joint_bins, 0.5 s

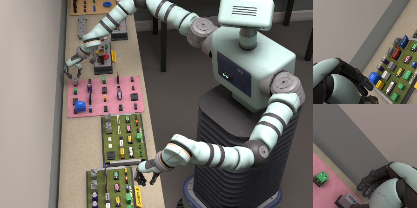R joints 96 97 -120 82 -106 29 -138, 516 -608 857, 0 0 -100, 87 -50 0, 22, tips 13 22 104, 20 57 106, 5 56 105. L joints 81 41 -23 60 101 -102 11, 680 200 1025, 0 0 -100, -71 70 0, 10, tips 13 -28 105, 18 -51 105, 4 -51 106. Torso joints 194. Base. Camera 1195 930 2160, -44 -59 -67, -80 60 0

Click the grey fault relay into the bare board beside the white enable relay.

116 120 128 124 121 115 146 53 128 129 129 128 126 128 128 127 128 128 128 128 128 128 128 128 32 128 128 128 128 128 128 128 128 128 128 128 128 128
